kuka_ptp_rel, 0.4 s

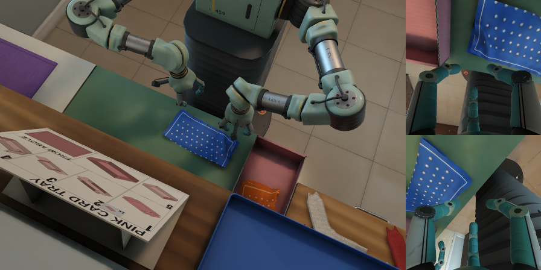R joints 90 28 -104 131 -120 82 73, 329 -51 97, -7 17 -98, -99 -12 5, 56, tips 0 -36 146, 31 18 146, -31 18 146. L joints 101 35 -117 129 111 -84 -111, 358 159 94, -5 4 -100, 67 -74 -7, 56, tips 0 36 147, 31 -18 147, -31 -18 146. Torso joints 346. Base. Camera 877 241 1191, -36 -15 -92, -44 90 3

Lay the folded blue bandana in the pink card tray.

R: PTP_REL {A1 2.28, A2 -4.63, A3 -2.68, A4 -1.22, A5 -0.01, A6 -0.16, A7 -12.04}
R: GRIP(57.6)
L: PTP_REL {A1 -2.66, A2 -3.46, A3 2.14, A4 -9.01, A5 6.12, A6 -0.13, A7 -9.74}
L: GRIP(58.5)
